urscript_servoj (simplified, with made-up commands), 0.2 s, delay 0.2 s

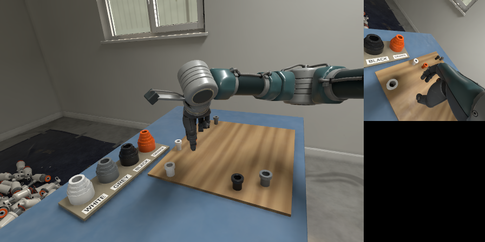R joints 49 66 -45 112 40 -115 103, 485 -392 111, 1 -1 -100, 23 -97 1, 40, tips 15 19 125, 24 74 125, 6 75 125, -10 40 66, -21 40 59. Torso joints 635. Base. Camera 376 124 406, 23 -89 -40, -97 -22 -9
servoj([0.8507, 1.1433, -0.7776, 1.9535, 0.6959, -2.0000, 1.7988])
rq_move(148)
set_thumb([0.015, 0.019, 0.125])
set_index([0.024, 0.074, 0.125])
set_middle([0.006, 0.075, 0.125])
set_ring([-0.010, 0.040, 0.066])
set_little([-0.021, 0.040, 0.059])
set_torso([0.635])
set_base([0.000, 0.000, 0.0000])

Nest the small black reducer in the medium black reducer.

servoj([1.1963, 1.2977, -1.2992, 2.2595, 0.9580, -2.0271, 2.2754])
set_little([-0.022, 0.040, 0.059])
set_torso([0.634])
set_base([0.000, 0.000, -0.0001])
